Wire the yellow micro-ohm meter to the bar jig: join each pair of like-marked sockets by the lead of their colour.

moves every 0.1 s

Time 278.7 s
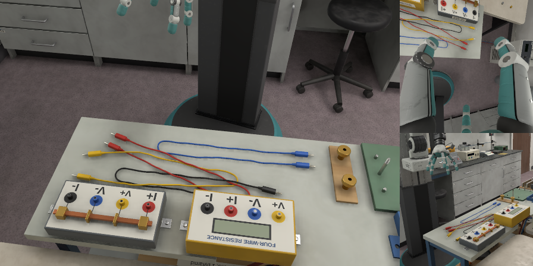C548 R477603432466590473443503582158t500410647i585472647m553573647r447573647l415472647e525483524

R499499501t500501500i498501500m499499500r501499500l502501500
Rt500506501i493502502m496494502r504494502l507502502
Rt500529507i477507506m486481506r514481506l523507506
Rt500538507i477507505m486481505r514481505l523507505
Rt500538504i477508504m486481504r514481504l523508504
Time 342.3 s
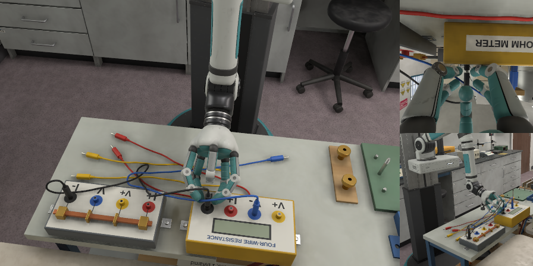C548 R508660348487541410556428459030t500474646i524493646m513518646r512483593l479493646e517535425

R500502502500500500500i513486505
hold
hold
R499497502502500500500i511489503
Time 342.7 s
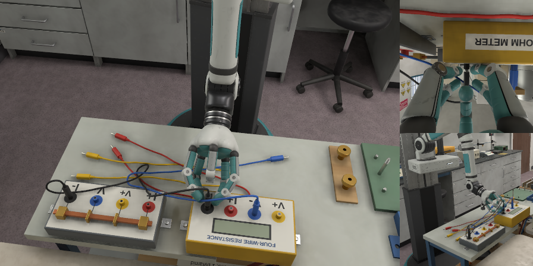C548 R508660348487541410555428459029t500474646i526490648m512516646r512483593l481494646e517535425

R499491501505500499500i510491502
R499488501505500498500i506495500
R499488501504500499500i498504497
R499491500i493508497m500500501
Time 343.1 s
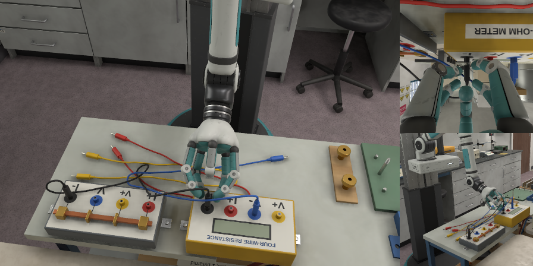C548 R508656348488548413554430454029t500474646i532486648m512516646r512483593l481494646e517528428

R500496501501500500500i493507498l500500501
R500499501i495504499
hold
Ri498501500m494492500l509503500
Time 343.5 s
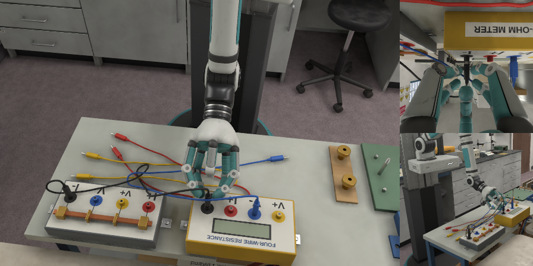C548 R508656348488548413554430453029t500474646i526491647m512516647r512483593l481494647e517527429

Rm490485491l517505491
Rm489485490l518506490
Rm489484488l519506488
Rm489486487l517506487
Rm488486487l517507487
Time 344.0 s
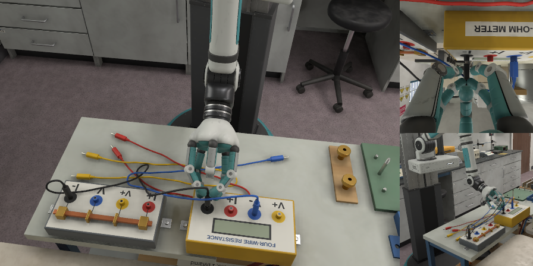C548 R508656348488548413554430454021t500474646i525491647m506505642r512483593l493496642e517527429

Rl515508487
Rm487488487
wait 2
R499503502
R499506503
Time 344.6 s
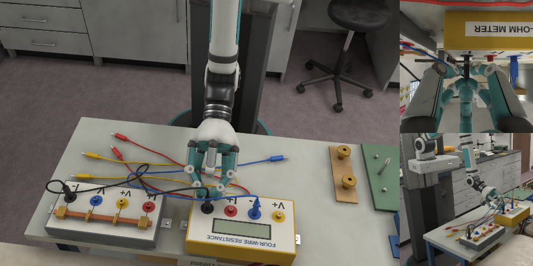C548 R508656348488548413554430454021t500474646i525491647m505506642r512483593l492497642e517527428

R499510504
R500514504
R500516504
R499515504
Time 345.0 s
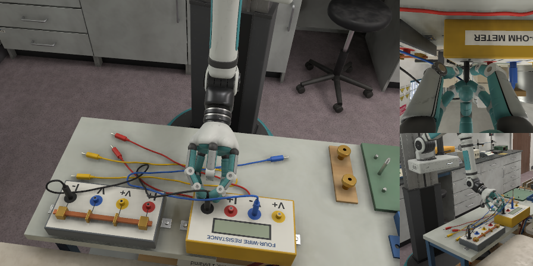C548 R508659349488547412554429455023t500474646i525491647m501512643r512483593l488502643e517530427

R499515505
R499514504
R499504501
R499495499
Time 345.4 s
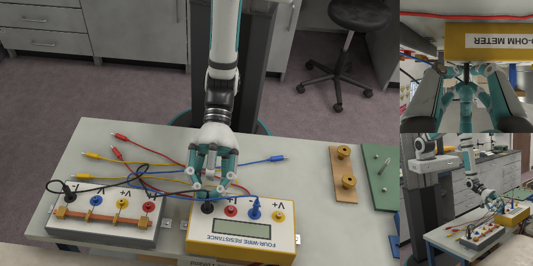C548 R508659349488547412554429455024t500474646i525491647m501512643r512483593l488502643e517531426

R499490498
R499490499m490484487l518505487
R499492501
hold
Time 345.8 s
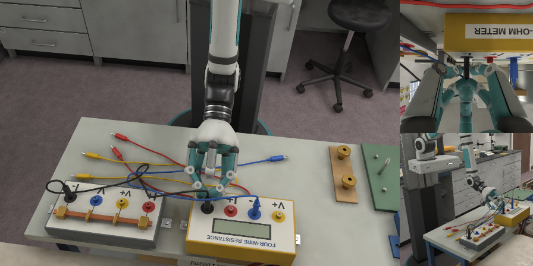C548 R508656348488548413554430453020t500474646i525491647m505505641r512483593l494497641e517528428

hold
hold
R499498501
hold
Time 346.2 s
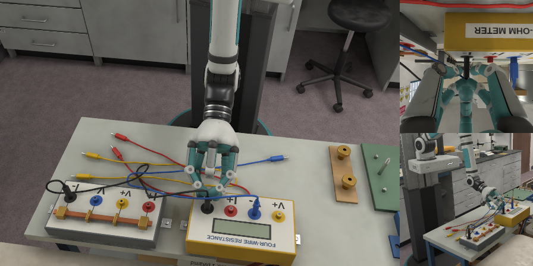C548 R508656348488548413554430453020t500474646i525491647m505505641r512483593l494497641e517527428

R499497501
hold
hold
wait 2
Rm497499499l502502499
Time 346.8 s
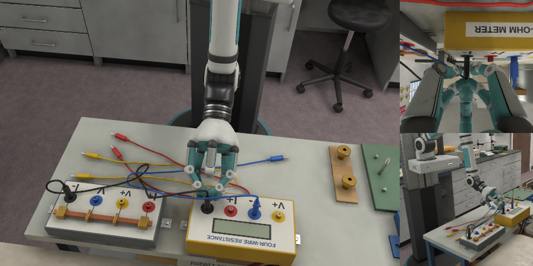C548 R508656348488548413554430453020t500474646i525491647m505504641r512483593l494497641e517527428

Rm506508501l491497501
hold
Rm506508500l491497500
Rm506510503l489497503
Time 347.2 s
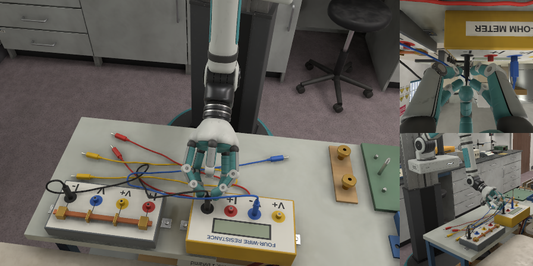C548 R508656348488548413554430454026t500474646i525491647m510512642r512483593l486495641e517527429

Rm503505504l494499504
Rm500502504l498500504
Rl501501503
hold
